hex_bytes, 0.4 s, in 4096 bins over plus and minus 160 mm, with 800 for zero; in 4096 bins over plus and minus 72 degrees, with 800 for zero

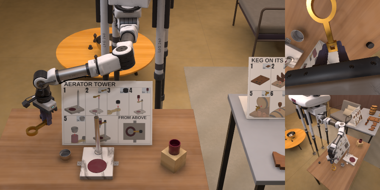R -411 1187 1429, -1 100 -1, -78 0 62, 25. Base. Camera 1314, 1 59 81, 100 -2 0

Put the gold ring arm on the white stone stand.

70C4C54538087FE685FFF800800800
